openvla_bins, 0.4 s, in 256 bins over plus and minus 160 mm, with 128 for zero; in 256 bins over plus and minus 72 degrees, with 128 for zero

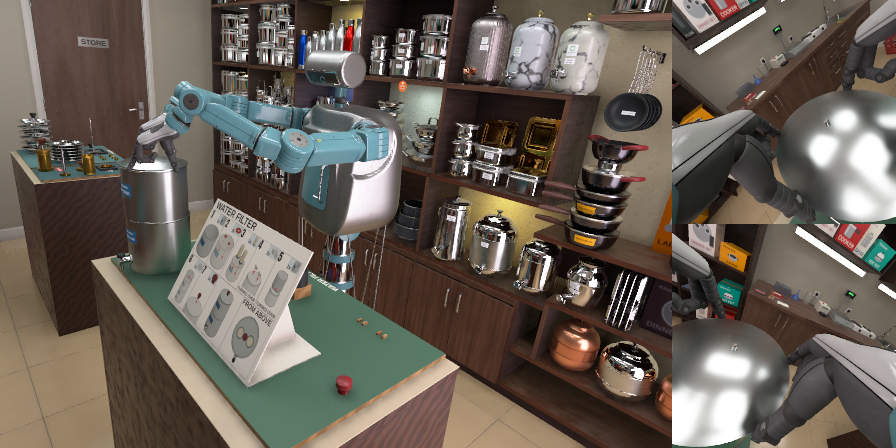R -557 -206 1331, -3 100 9, -93 1 -37, 66, tips 15 -10 122, 16 99 126, 6 44 74. L -501 -153 1198, -18 86 48, 93 -2 37, 73, tips 12 12 121, 16 -108 123, 6 -44 75. Base. Camera 632, 7 -94 -34

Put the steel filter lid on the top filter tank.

128 130 129 128 128 128 137 128 128 128 128 128 128 128 128 128 128 131 129 128 128 128 154 126 128 129 128 128 128 128 128 128 128 128 128
